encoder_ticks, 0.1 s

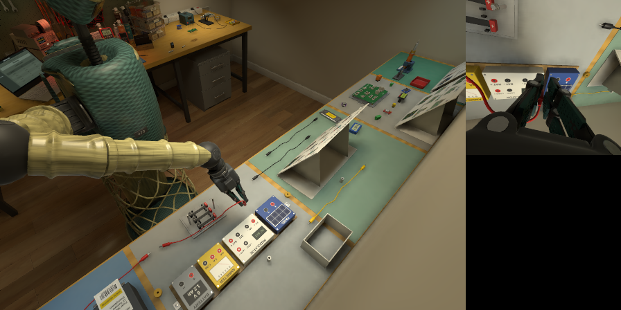R joints 122 17 53 118 75 44 -58, 676 89 136, 41 20 -89, 19 93 30, 11. Torso joints 614. Base. Camera 1012 -269 893, -49 48 -73, 73 68 -3
3438,2246,2646,3396,2900,2554,1390,11,614,0,0,2048

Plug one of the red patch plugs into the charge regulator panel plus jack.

3446,2190,2627,3343,2968,2596,1289,0,614,0,0,2048
